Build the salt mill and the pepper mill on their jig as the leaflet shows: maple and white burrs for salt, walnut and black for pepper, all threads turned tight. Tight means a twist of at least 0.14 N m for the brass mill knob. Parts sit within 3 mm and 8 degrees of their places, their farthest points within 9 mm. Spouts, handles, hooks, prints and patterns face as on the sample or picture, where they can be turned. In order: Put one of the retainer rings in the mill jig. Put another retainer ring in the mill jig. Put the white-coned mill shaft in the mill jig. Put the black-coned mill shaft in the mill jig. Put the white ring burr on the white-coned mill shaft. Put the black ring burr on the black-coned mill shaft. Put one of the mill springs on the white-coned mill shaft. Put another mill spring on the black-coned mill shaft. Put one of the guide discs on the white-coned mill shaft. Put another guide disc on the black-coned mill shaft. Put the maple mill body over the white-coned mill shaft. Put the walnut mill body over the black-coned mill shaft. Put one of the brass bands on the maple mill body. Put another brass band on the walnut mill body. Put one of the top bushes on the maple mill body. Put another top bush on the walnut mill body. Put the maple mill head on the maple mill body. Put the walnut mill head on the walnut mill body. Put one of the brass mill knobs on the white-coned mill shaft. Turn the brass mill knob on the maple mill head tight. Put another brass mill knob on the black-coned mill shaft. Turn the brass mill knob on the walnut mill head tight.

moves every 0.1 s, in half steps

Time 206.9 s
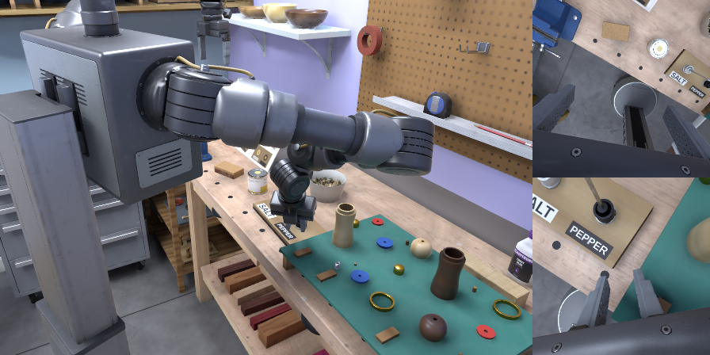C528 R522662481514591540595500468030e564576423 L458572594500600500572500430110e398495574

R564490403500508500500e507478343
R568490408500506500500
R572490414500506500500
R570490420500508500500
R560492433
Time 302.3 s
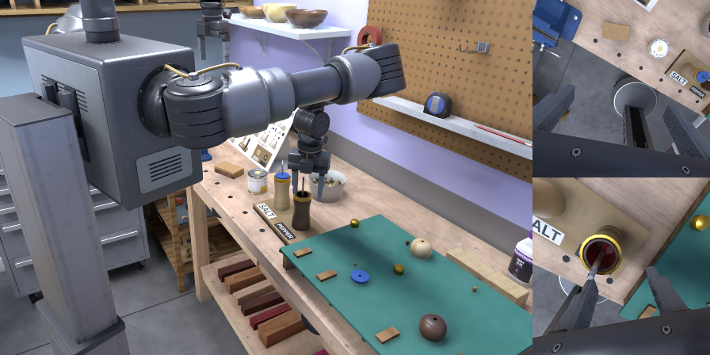C528 R531647501500600501595500468061e557550453 L457572594500600500572500431110e398496573

R548504391499512502500
R548504391498512499500
R546504392498512499500
R546504392500510500500e522494389
R547504390500510500500e518496379
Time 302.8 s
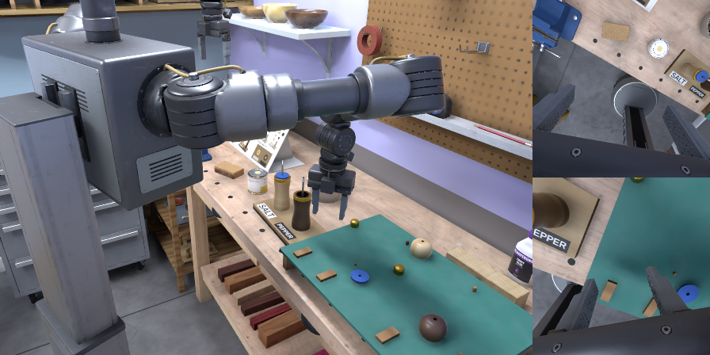C528 R542648475500600500591500459061e566550427 L458572594500600500572500430110e398496573

R547508390500510500500e509504380
R546514392500510500500e502512380
R545518396500510500500
R543526402498512499500
R533536422498512499500
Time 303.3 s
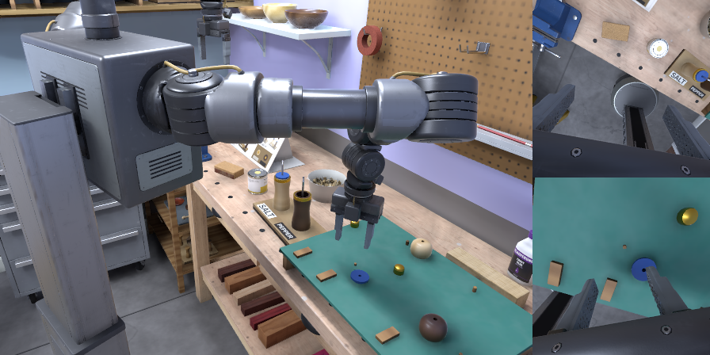C528 R553652449500600500587500452061e566552398 L458572594500600500572500430110e398496574

R523538445500512500500
R513534472500510500500
R507526488500508500500
R502514497
hold
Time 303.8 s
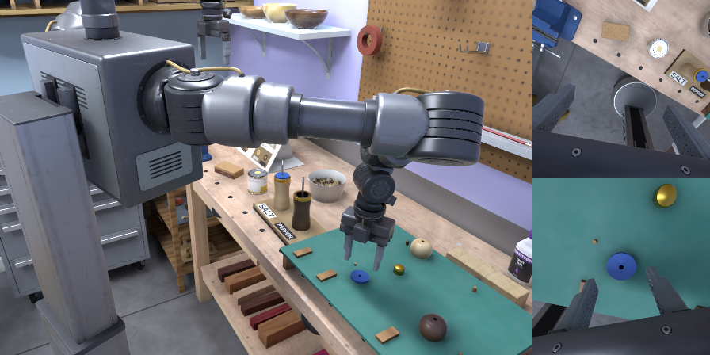C528 R557659442500600500584500445061e565556391 L458572594500600500572500430110e398496574

hold
hold
R499514502
R499528502
R500540500
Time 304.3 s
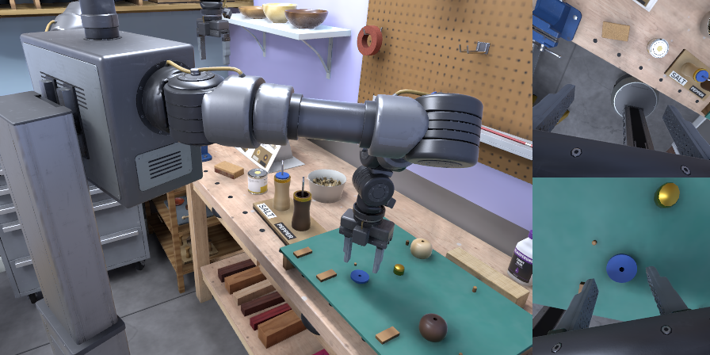C528 R557662442500600500584500445061e565558392 L457572594500600500572500430110e398496574

R500542500
R500536500
R500526500500500500500
hold
R500504500
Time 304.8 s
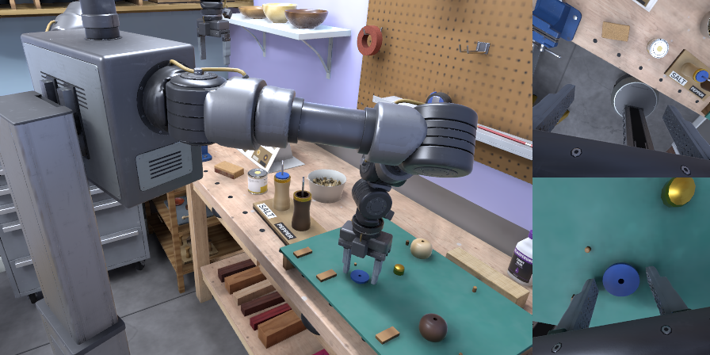C528 R557669442500600500584500445061e565562394 L458572594500600500572500430110e398496574

hold
hold
R498500499500500500460
R498500499500500500460
R498500499500500500460
R500500500500500500460
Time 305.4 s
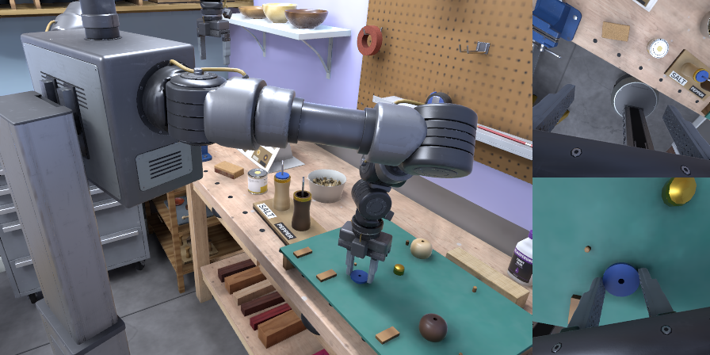C528 R557669442500600500584500445042e565562394 L458572594500600500572500430110e398496574

R500500500500500500490
R500500500500500500490
R500500500500500500490
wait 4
R499484502500498500500
R497468508500494500500
R488444526500488500500
R480428547500482500500
R470424570500482500500
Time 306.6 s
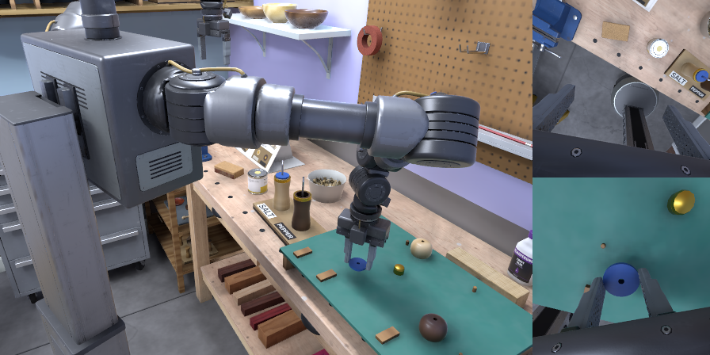C528 R555660446500600501587500451042e566558396 L458572594500600500572500430110e398496574

R465432584499482502500
R461442593497484500500
R460450597498486499500
R458456601500488500500e494470612
R456460602502488501500e488466610
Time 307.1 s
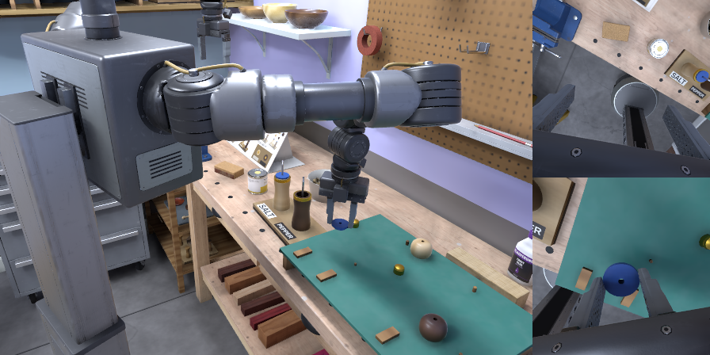C528 R546646468500600499593500463042e567550418 L458572594500600500572500430110e398496574

R458460603502488501500e480466610
R456462602500488500500e477474605
R456462602500488500500e472478601
R456464602500490500500e466478599
R459466599502490501500
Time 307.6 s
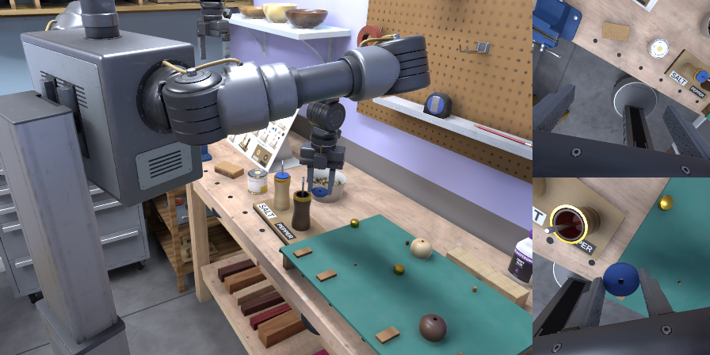C528 R536637493500600499596500472042e561543444 L458572594500600500572500430110e398495574

R460472595502488501500
R466478582501486498500
R473488567501486498500
R482496544500488500500
R489504524502490501500
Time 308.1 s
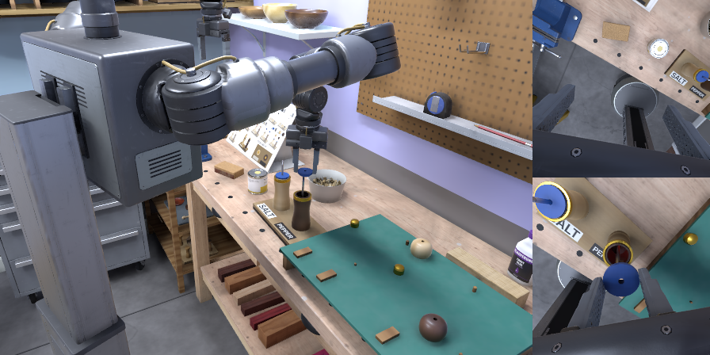C528 R528633511500600500598500482042e552540461 L457572594500600500572500430110e398495574

R497506508500492500500
R500504500
hold
hold
hold
